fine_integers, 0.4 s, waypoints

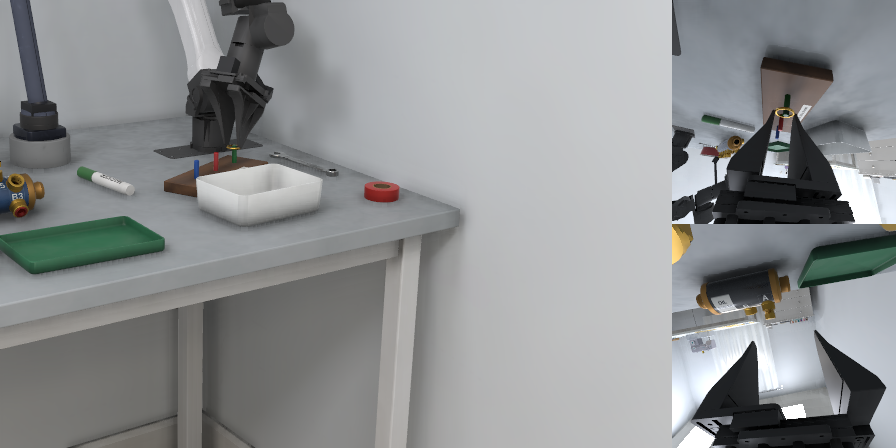R 354 -299 118, 89 11 -44, -12 99 0, 75. L 219 248 56, 22 -45 -86, 91 42 1, 24. Camera 1744 -779 506, -73 61 -31, 62 78 5
35410,-29877,11800,-1213,20240,808,7500,21875,24811,5646,14417,22459,-3812,2402

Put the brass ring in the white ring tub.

35410,-29873,11799,-1214,20240,808,7500,23093,24613,9449,14318,22332,-3702,2080
